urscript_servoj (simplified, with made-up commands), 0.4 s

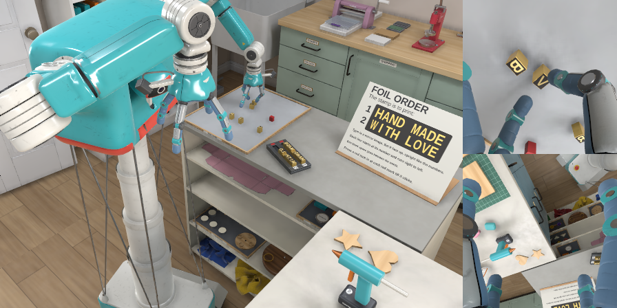R joints 98 78 -62 108 -63 107 147, 380 -300 524, 0 0 -100, 0 100 0, 126, tips 0 -73 123, 72 0 123, 0 72 123, -72 0 123. L joints -16 89 -33 94 -94 41 -10, 199 622 54, 1 0 -100, 98 -18 1, 26, tips 0 20 124, 92 0 112, 0 -20 123, -96 0 108. Torso joints 648. Base. Camera 699 -923 990, -29 74 -61, 93 36 1
right: servoj([1.7052, 1.3638, -1.0847, 1.8862, -1.0982, 1.8698, 2.5701])
right: rq_move(0)
right: set_thumb([0.000, -0.073, 0.123])
right: set_index([0.072, 0.000, 0.123])
right: set_middle([0.000, 0.072, 0.123])
right: set_ring([-0.072, 0.000, 0.123])
left: servoj([-0.2833, 1.5563, -0.5742, 1.6325, -1.6424, 0.7220, -0.1767])
left: rq_move(202)
left: set_thumb([0.000, 0.020, 0.124])
left: set_index([0.092, 0.000, 0.112])
left: set_middle([0.000, -0.020, 0.123])
left: set_ring([-0.096, 0.000, 0.108])
set_torso([0.648])
set_base([0.000, 0.000, 0.0000])

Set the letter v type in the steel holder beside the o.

left: servoj([-0.2768, 1.5432, -0.5804, 1.6328, -1.6624, 0.7229, -0.1549])
left: set_index([0.096, 0.000, 0.109])
set_base([0.000, 0.000, -0.0001])
